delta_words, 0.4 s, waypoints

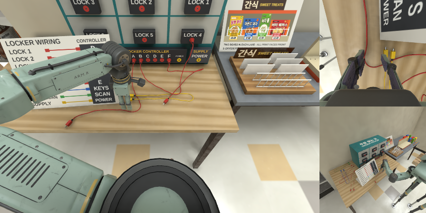R -146 516 415, -4 100 7, -1 -7 100, 45. Base. Head 0 53. Camera 566, 0 80 60, 100 0 0

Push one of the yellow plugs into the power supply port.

R right 19 up 13 away 70 tipnear 4 ccw 2 tipleft 11 close 9 B500500500
